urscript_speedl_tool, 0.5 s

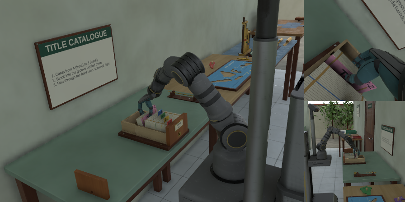R -68 583 1203, 5 100 -4, -83 7 56, 26, tips 13 20 104, 18 58 105, 4 59 105. Base. Camera 677, -3 39 92, 100 7 0

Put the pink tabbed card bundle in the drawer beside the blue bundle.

speedl(in_tool([0.001, 0.004, -0.010, 0.24, 0.01, 0.00]), a=5)
rq_move(145)
set_thumb([-0.001, -0.028, 0.004])
set_index([0.000, 0.022, 0.002])
set_middle([0.000, 0.017, 0.002])
set_base([0.000, 0.000, 0.000])
